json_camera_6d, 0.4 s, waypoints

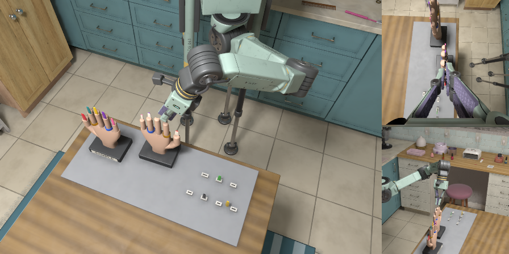R -70 -33 858, -41 40 82, 33 -77 54, 2. Camera 919, 1 -57 -82
{"arm": {"position": [-0.070, -0.033, 0.858], "rotation": [-0.851, -0.492, -0.181, 0.330, -0.771, 0.545], "gripper": 0.002}}

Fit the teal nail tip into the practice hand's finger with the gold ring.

{"arm": {"position": [-0.070, -0.025, 0.869], "rotation": [-0.854, -0.488, -0.178, 0.329, -0.773, 0.542], "gripper": 0.000}}
